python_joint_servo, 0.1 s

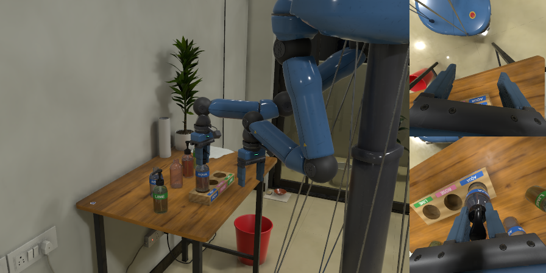R joints -49 44 50 0 -94 39, 475 233 920, 0 0 -100, -16 99 0, 30. L joints -7 -30 139 0 -109 1, 243 197 902, 0 0 -100, 10 99 0, 78. Torso joints 727. Base. Camera -689 1229 1500, 72 -62 -30, -65 -76 1
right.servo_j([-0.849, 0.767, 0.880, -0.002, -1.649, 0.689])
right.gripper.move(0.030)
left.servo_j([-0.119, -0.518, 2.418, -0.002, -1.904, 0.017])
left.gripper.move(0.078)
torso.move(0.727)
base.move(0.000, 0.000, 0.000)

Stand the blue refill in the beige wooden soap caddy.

right.servo_j([-0.850, 0.762, 0.853, -0.002, -1.617, 0.690])
right.gripper.move(0.000)
left.servo_j([-0.120, -0.518, 2.417, -0.003, -1.904, 0.018])
